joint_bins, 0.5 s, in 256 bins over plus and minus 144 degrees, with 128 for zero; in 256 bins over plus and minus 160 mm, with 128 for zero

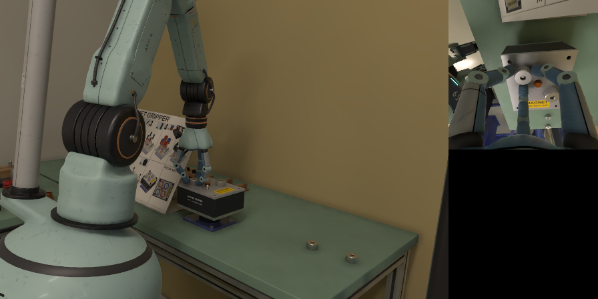R joints -20 13 127 -5 31 59, 337 129 124, 1 1 -100, 82 -57 1, 31, tips 0 -23 147, 21 12 146, -20 12 147. Torso joints 268. Base. Camera -478 -728 472, 72 66 -22, 68 -73 5

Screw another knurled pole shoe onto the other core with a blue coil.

128 128 128 128 128 130 17 128 136 125 119 123 124 137 122 123 128 128 128 128
